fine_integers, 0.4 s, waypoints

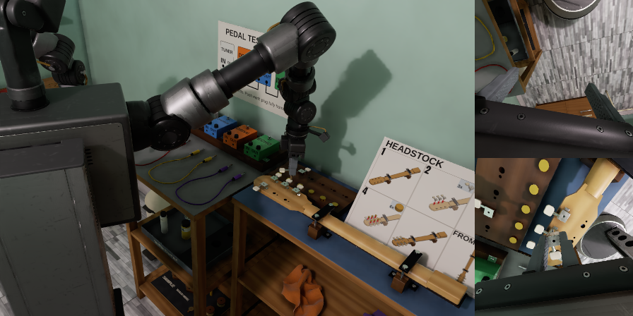R 174 -669 141, -1 0 -100, -93 37 1, 20. L 454 -52 211, 0 0 -100, 0 100 0, 110. Base. Camera -745 -138 829, 79 -30 -53, -33 -94 3
17403,-66931,14134,17571,-25972,-59,1975,45375,-5168,21091,11,-31406,-18,11000,0,0,0

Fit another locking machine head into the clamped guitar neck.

16447,-61512,13374,25896,-17752,-17,0,45370,-5168,21090,10,-31410,-7,11000,20,3,-3
